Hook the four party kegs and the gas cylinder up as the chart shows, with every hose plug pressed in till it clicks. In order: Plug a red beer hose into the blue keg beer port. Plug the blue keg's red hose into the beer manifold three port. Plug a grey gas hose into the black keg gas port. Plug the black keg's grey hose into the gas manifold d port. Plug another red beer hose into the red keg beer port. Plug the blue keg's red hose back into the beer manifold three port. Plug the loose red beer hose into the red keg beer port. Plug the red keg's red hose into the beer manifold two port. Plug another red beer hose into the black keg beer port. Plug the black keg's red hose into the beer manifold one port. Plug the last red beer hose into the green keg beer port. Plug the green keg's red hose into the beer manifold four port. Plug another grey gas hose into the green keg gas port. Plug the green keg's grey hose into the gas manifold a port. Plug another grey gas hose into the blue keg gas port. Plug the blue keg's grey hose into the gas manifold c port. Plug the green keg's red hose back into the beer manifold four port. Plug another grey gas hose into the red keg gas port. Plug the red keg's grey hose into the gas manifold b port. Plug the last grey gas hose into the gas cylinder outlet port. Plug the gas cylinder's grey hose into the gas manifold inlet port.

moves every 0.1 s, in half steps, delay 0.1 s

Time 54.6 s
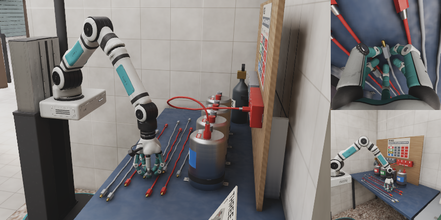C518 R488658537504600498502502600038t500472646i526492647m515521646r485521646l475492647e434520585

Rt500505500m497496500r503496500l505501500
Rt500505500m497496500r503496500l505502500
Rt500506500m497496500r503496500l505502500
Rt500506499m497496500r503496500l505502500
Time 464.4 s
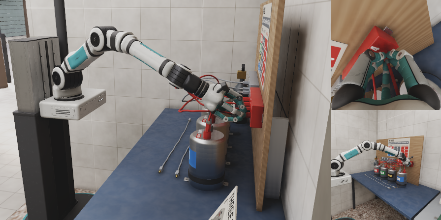C518 R570587514586550493454583531015t500488645i514497646m510514647r490514647l486497646e440529582

Rt500486501i511496500m507509500r493510499l489496501
Rt500487501i511496501m506509500r493509500l488495501
Rt500489500i511496500m506509500r494508500l489496501
Rt500491500i510496500m505507500r495506500l491497500
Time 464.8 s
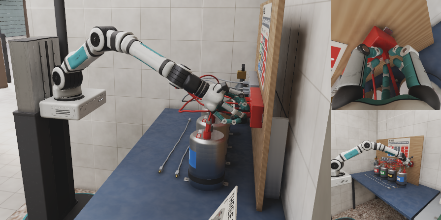C518 R570587513586550493454583531041t500473646i525493646m517523646r483524646l475492646e440529582

Rm503504500r497503500
Rl497499500
hold
hold
hold
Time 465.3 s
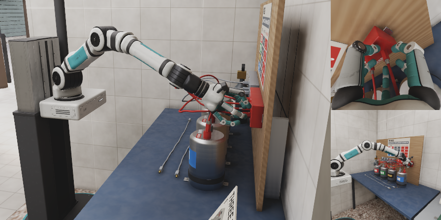C518 R570587513586550493454583531053t500465646i533489646m520528646r479528646l468490646e440529582

hold
R494490501
R486474499
R471452498
R458432499
R450422502
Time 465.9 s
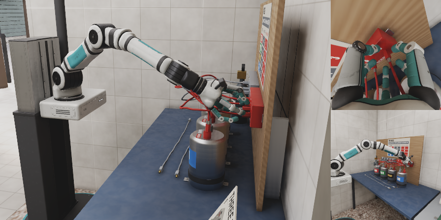C518 R567582513587549493455584531053t500465646i533489646m521528646r479528646l468490646e438526583

R449422504502502499500
R445426514511510496500
R439430526527526491500
R435440547540536488500
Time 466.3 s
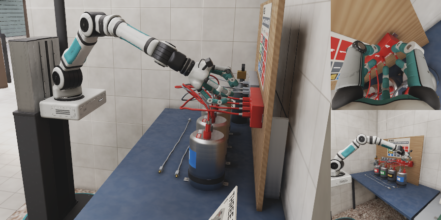C518 R556566514587548491458583536053t500465646i533489646m521528646r479528646l468490646e428514588

R439456570544536488500
R446472582547534489500
R453482590548532488500
R457488597548532488500
